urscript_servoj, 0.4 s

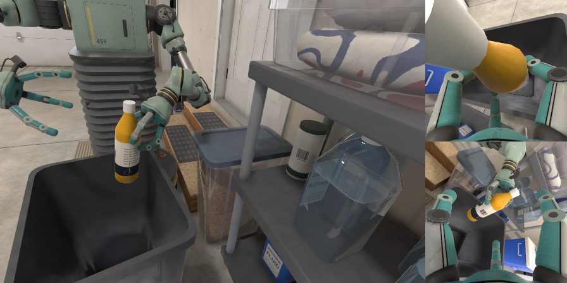R joints 89 55 -109 94 -23 50 134, 515 -133 298, 7 94 -33, 92 7 38, 142, tips 0 -82 147, 71 41 147, -71 41 147. L joints 34 19 -28 102 -151 83 -128, 579 28 200, 44 -67 -59, -81 -58 6, 56, tips 0 59 146, 19 -15 144, -20 -15 144. Torso joints 215. Camera 1139 25 517, -80 35 -50, 36 93 8
servoj([1.5467, 0.9523, -1.8994, 1.6369, -0.4030, 0.8795, 2.3414]) # right
rq_move(0) # right
set_thumb([0.000, -0.082, 0.147]) # right
set_index([0.071, 0.041, 0.147]) # right
set_middle([-0.071, 0.041, 0.147]) # right
servoj([0.6002, 0.3329, -0.4971, 1.7844, -2.6287, 1.4508, -2.2302]) # left
rq_move(154) # left
set_thumb([0.000, 0.059, 0.146]) # left
set_index([0.019, -0.015, 0.144]) # left
set_middle([-0.020, -0.015, 0.144]) # left
set_torso([0.215])

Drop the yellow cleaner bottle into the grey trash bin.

servoj([1.5463, 0.9529, -1.8990, 1.6379, -0.4027, 0.8791, 2.3409]) # right
servoj([0.5781, 0.1942, -0.5966, 1.4819, -2.6339, 1.2018, -2.3372]) # left
rq_move(182) # left
set_thumb([0.000, 0.021, 0.139]) # left
set_index([0.015, 0.010, 0.136]) # left
set_middle([-0.014, 0.010, 0.134]) # left
